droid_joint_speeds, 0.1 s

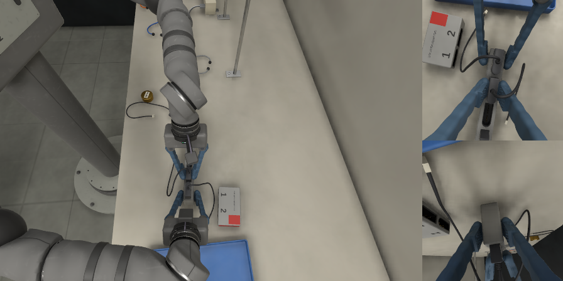R joints 58 32 -54 50 -111 111 47, 603 -203 846, -21 69 -69, -96 -29 0, 29. L joints 76 3 -85 69 -126 82 -30, 585 -147 886, 11 -33 -94, -95 -30 0, 13. Camera 679 -343 1499, -9 45 -89, 96 27 4

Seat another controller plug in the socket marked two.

[-0.01, 0.01, 0.00, 0.02, 0.00, 0.00, 0.02, 1.00, 0.04, 0.04, 0.01, 0.08, 0.00, 0.04, 0.03, 1.00]
